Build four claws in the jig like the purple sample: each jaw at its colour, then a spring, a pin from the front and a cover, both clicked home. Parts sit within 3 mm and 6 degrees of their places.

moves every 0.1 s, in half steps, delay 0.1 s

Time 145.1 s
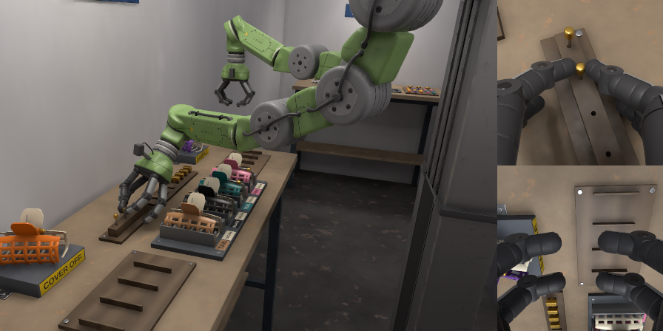C521 R490580599500600500597500474026t518479631i518521631m482520630r482480630e545534547 L434614463459571442419500558005t518510647i518489647m482460647r482541647e518555449

Lt500495498i500508497
Lt501495498i500508496
hold
hold
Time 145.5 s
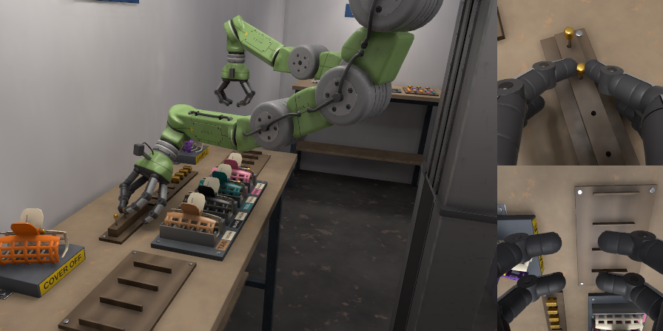C521 R490580599500600500597500474026t518479631i518521631m482520630r482480630e545534547 L434614463459571442419500558004t518510647i518490647m482460647r482541647e518555449

L501482496
L501462498
L503452497502498501500
L506450498505496503500
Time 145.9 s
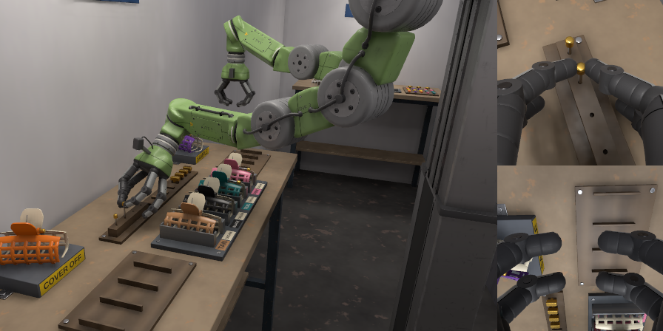C521 R490580599500600500597500474026t518479631i518521631m482520630r482480630e545534547 L434610463459571443419500558004t519510647i518490646m482460647r482541647e518555448

L511438503512488505500
L519424507520480507500
L534414510530472511500
L546414508537468513500
